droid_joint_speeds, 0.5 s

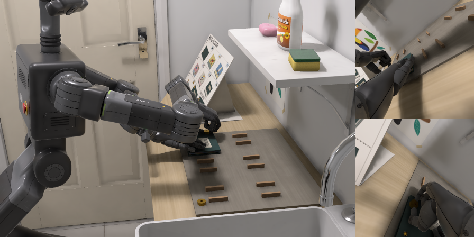R joints 78 28 -83 101 37 -94 93, 541 -103 803, 0 1 -100, 92 -38 0, 10, tips 16 29 107, 18 63 108, 7 45 62, -10 43 56, -22 42 51. L joints 65 -7 -94 100 9 -97 89, 383 -178 769, 21 -5 -98, -95 20 -22, 30, tips 56 -104 74, 26 -144 97, 4 -154 102, -18 -145 97, -40 -123 85. Torso joints 215. Base. Camera -217 -1505 1560, 38 83 -40, 90 -43 -3

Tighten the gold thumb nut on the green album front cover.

[0.14, 0.42, -0.14, 0.01, 0.63, 1.27, -1.78, 0.81, 0.000, -0.016, 0.000, -0.002, 0.016, 0.000, 0.000, -0.002, 0.007, 0.000, -0.003, 0.004, -0.001, -0.002, 0.002, 0.00, 0.00, 0.00, 0.00, 0.00, 0.00, 0.00, 0.85, 0.000, 0.000, 0.000, 0.000, 0.000, 0.000, 0.000, 0.000, 0.000, 0.000, 0.000, 0.000, 0.000, 0.000, 0.000, 0.002, 0.000, 0.000, 0.000]
